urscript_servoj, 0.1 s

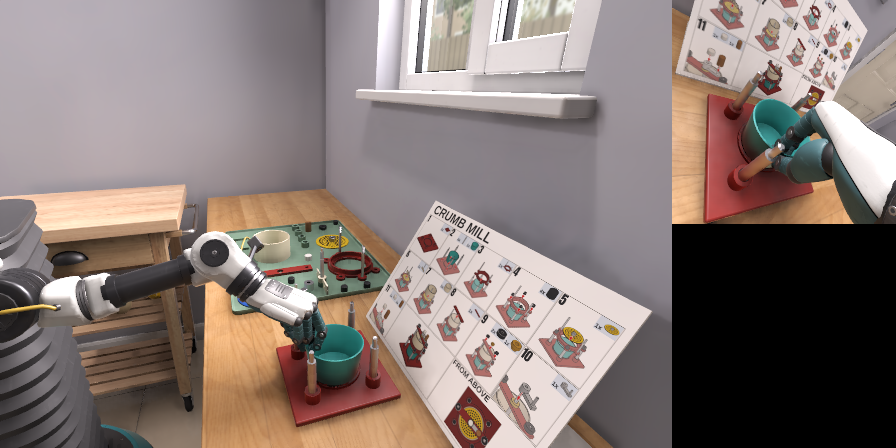R joints 25 17 74 -18 -58 44, 588 -450 66, 19 -16 -97, 73 -64 25, 0, tips 15 38 125, 24 50 126, 6 54 125, -10 43 56, -22 42 50. Torso joints 370. Base. Camera 381 -921 490, 45 82 -36, 88 -48 1
servoj([0.4344, 0.2937, 1.2947, -0.3111, -1.0079, 0.7692])
rq_move(255)
set_thumb([0.015, 0.038, 0.125])
set_index([0.024, 0.050, 0.126])
set_middle([0.006, 0.054, 0.125])
set_ring([-0.010, 0.043, 0.056])
set_little([-0.022, 0.042, 0.050])
set_torso([0.370])
set_base([0.000, 0.000, 0.0000])

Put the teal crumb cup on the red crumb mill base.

servoj([0.4325, 0.2907, 1.2897, -0.3162, -1.0005, 0.7736])
set_thumb([0.021, 0.060, 0.116])
set_index([0.022, 0.045, 0.123])
set_middle([0.006, 0.046, 0.120])
set_little([-0.021, 0.041, 0.051])
set_base([0.000, 0.000, -0.0005])
